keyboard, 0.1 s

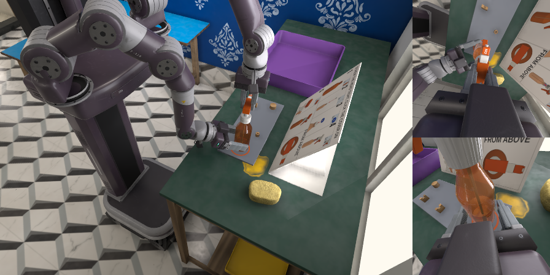R 127 755 637, 90 43 13, 15 0 -99, 70. L 133 584 641, 0 100 0, 95 0 -31, 22. Base. Camera 814, 0 76 65, 100 0 0

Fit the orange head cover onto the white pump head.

L> a1 q8 x22
